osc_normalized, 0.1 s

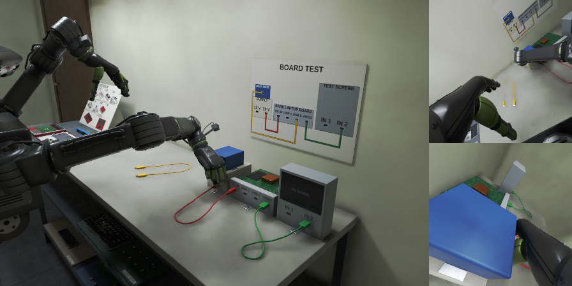R 608 -315 48, 10 -4 -99, -4 -100 3, 5, tips 12 36 123, 22 56 125, 6 56 126, -10 41 58, -20 38 54. L 350 -69 359, 0 0 -100, -100 0 0, 96, tips 15 12 123, 21 -106 124, 4 -106 125, -13 -107 122, -28 -104 102. Base. Camera -59 -1048 521, 63 71 -31, 75 -67 0

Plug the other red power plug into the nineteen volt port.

[0.001, -0.001, -0.003, 0.000, 0.000, 0.000, 1.00, 0.000, 0.000, 0.000, 0.000, 0.000, 0.000, 0.000, 0.000, 0.000, 0.000, 0.000, 0.000, 0.000, 0.000, 0.000, 0.002, 0.000, 0.000, 0.000, 0.000, 0.000, -1.00, 0.000, 0.000, 0.000, 0.000, 0.000, 0.000, 0.000, 0.000, 0.000, 0.000, 0.000, 0.000, 0.000, 0.000, 0.000, 0.000, 0.000, 0.000]
